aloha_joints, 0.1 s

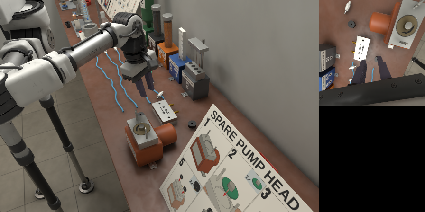R joints 88 97 -79 136 96 -87 -87, 581 -108 155, 15 0 -99, -69 -72 -10, 28. Torso joints 625. Base. Camera 601 -773 662, 2 75 -66, 100 -7 -5
[1.542, 1.686, -1.387, 2.376, 1.674, -1.516, -1.521, 0.26, 0.625, 0.000, 0.000, 0.000]

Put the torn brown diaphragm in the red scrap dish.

[1.719, 1.633, -1.273, 2.449, 1.684, -1.535, -1.912, 0.26, 0.625, 0.000, 0.000, 0.000]
